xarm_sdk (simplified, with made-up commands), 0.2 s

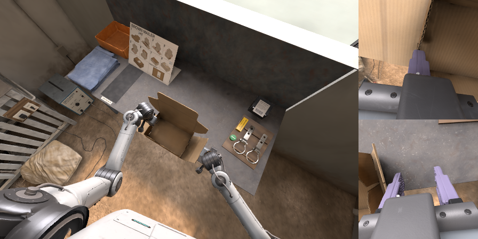R 376 -109 918, 34 -7 -94, -20 -98 0, 56. L 437 295 884, 1 6 -100, -21 -98 -6, 0. Base. Camera 213 19 1730, 34 12 -93, 34 -94 0
right.set_servo_cartesian([375.6, -108.5, 917.6, -179.9, -20.2, -11.5])
right.set_gripper_position(503)
left.set_servo_cartesian([437.0, 295.3, 884.2, -176.7, -0.1, -12.1])
left.set_gripper_position(0)
base.move(0.0, 0.0, 0.0)

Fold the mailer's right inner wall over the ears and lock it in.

right.set_servo_cartesian([382.9, -66.6, 933.6, -180.0, -20.1, -11.5])
right.set_gripper_position(505)
left.set_servo_cartesian([433.6, 293.7, 877.5, -177.0, 0.2, -12.2])
base.move(-0.1, 0.0, 0.0)
